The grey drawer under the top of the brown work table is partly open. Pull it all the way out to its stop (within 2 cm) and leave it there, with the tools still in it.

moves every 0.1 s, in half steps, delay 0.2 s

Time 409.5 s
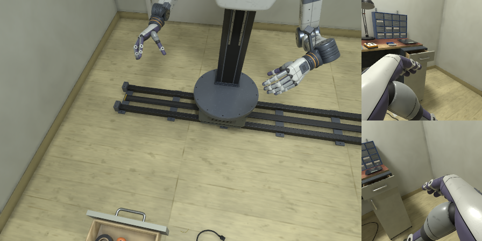C557 R460669447523554419415471457096t515488623i521606624m504606625r487607622l472604602e499652574 L575662398422562509540538583096t515512623i521394624m504394625r487393622l472396602e643681482

hold
B500497504
B500490516
B500481532
B500471548
B499463560
B496457570
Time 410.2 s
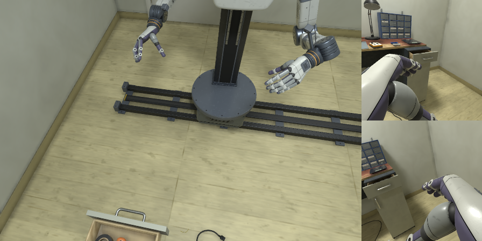C557 R460669443526554420417471453096t515488623i521606624m504606625r487607622l472604602e493652571 L577662399422562506536538585096t515512623i521394624m504394625r487393622l472396602e641681486

B494455574
B492455574
B490458571
B489463563
B490470552
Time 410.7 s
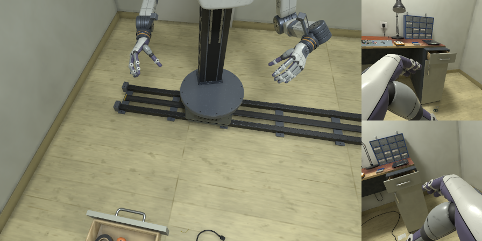C557 R459669423546554430432471433096t515488623i521606624m504606625r487607622l472604602e460652557 L583662412423562485513538592096t515512623i521394624m504394625r487393622l472396602e624681510

B492478539
B495488523
hold
hold
hold
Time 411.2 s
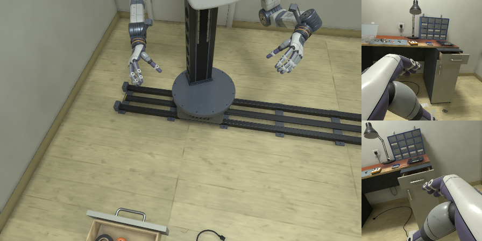C557 R460669415556554437442471423096t515488623i521606624m504606625r487607622l472604602e440652546 L585661422426562474499538592096t515512623i521394624m504394625r487393622l472396602e609681527

hold
hold
hold
hold
hold
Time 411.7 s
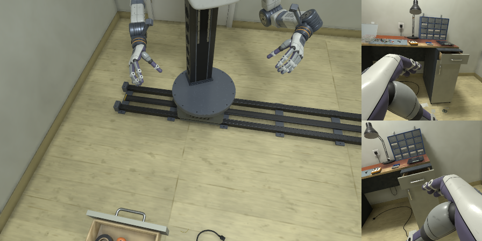C557 R461669415556554437442471424096t515488623i521606624m504606625r487607622l472604602e440652546 L585661422426562474499538592096t515512623i521394624m504394625r487393622l472396602e610681527

R500506500 L500506500
R500516500e500516500 L500516500e500516500
R500532500e500534500 L500532500e500534500
R500544500e500548500 L500544500e501548498
R500554500e500550500 L500554500e499550502
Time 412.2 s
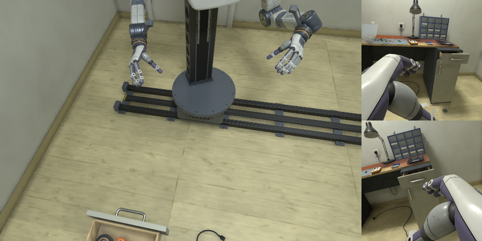C557 R461671415556554437442471424096t515488623i521606624m504606625r487607622l472604602e440652546 L585664422426562474499538592096t515512623i521394624m504394625r487393622l472396602e609681527

R500560500e500550500 L500560500e496550505
R500556500e500548500 L500556500e497548503
R500548500e500546500 L500550500e499546502
R500546500e500546500 L500546500e500546500
R500546500e500546500 L500548500e500546500
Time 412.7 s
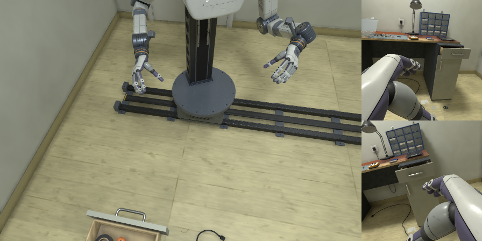C557 R461684415556554437442471424096t515488623i521606624m504606625r487607622l472604602e440664546 L585677422426562474499538592096t515512623i521394624m504394625r487393622l472396602e609693528

R500544500e500546500 L500542500e501546498
R500542500e500546500 L500542500e501546498
R500546500e500546500 L500546500e500546500
R500546500e500546500 L500546500e500546500
R500544500e500546500 L500544500e500546500
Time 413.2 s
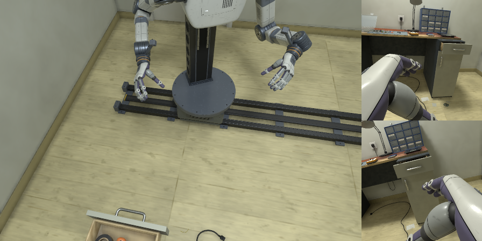C557 R461695415556554437442471424096t515488623i521606624m504606625r487607622l472604602e440675546 L585688422426562474499538592096t515512623i521394624m504394625r487393622l472396602e609704528

R500546500e500546500 L500546500e500546500
R500544500e500546500 L500544500e502546501
R500540500e500544500 L500540500e503546497
R500528500e498540499 L500528500e505542493
R500516500e498524499 L500516500e504526495
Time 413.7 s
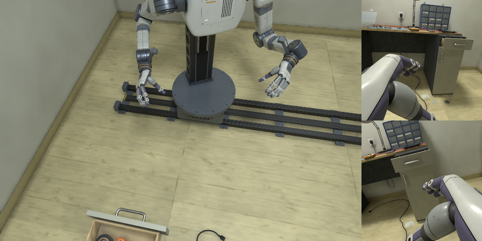C557 R461706415556554437442471424096t515488623i521606624m504606625r487607622l472604602e440686546 L585699422426562474499538592096t515512623i521394624m504394625r487393622l472396602e609715528

Re500508500
hold
hold
hold
hold
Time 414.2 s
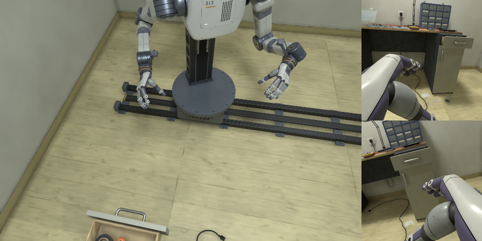C557 R461709415556554437442471424096t515488623i521606624m504606625r487607622l472604602e440692546 L585701422426562474499538592096t515512623i521394624m504394625r487393622l472396602e610721527

R499494478500500506500t500505501i500495501m500495500r500495500l500497502 L500500500
R498486453500502513500t500510501i500490501m500489500r500489500l500492504
R497476420499502521500t500511503i500494502m500495500r500493500l500495503
R496472399499502525500t500505500i500496500m500497500
R495468383498502529500t500504500i500497500m500495500r500495500l501494503
R496470382498502529500t500507499i500491499m500489500r500489500l501491504
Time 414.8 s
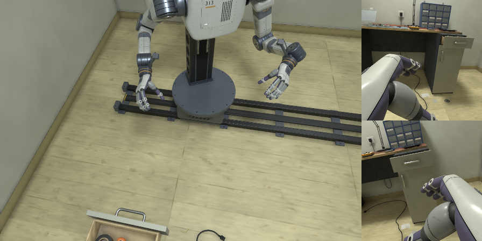C557 R460707407552558437444467424087t515496625i521598626m504598625r488598622l472598605e441700538 L585701422426562474499538592096t515512623i521394624m504394625r487393622l472396602e610721527

R495472383498504529500t500509499i500491499m500488500r500488500l501490503
R495472383498504529500t500510500i500490500m500488500r500488500l500489502e485530354
R495474383498504529500t500510500i500489500m500490500r500495500l500496500
R495476383498502529500i500496500m500498500r500495500l499498499
R495478383497502531500t500502500i500497500m500496500r500496500l499504498
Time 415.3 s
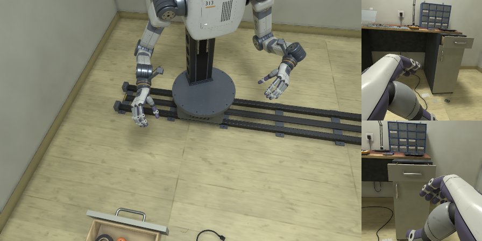C557 R459700379535567435452454426065t515507624i521587625m504586625r488586622l473585610e438714503 L585701422426562474499538592096t515512623i521394624m504394625r487393622l472396602e610721527

R495480383497504531500t500510500i500490500m500489500r500489500l499496498
R495484383498504529500t500507500i500491500m500491500r500493500
R494486381498502529500t501511498i500494499m500498499l500493500
R493490378498502529500t500502500i500496500m500497500r500496500
R492496380498502529500t500505499i500496499l500494500e517466400
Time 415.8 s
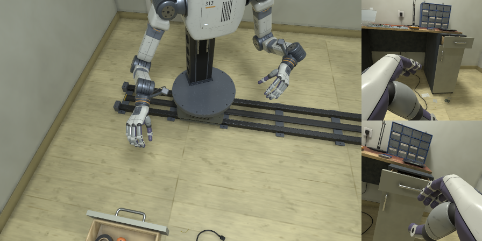C557 R457696353518573434462443427045t515517625i521577626m504576626r488576622l473581609e437713471 L585701422426562474499538592096t515512623i521394624m504394625r487393622l472396602e610721527

R492502380498502529500t501516496i500490498m500493499e524464404
R490508386498502529500t500503500i500498500m500499500e529464413
R492516397497502526500t501511498i500494499m500497499e536468424
R494520415496502522500t499491502i500504501m500501500
R495522437498502516500
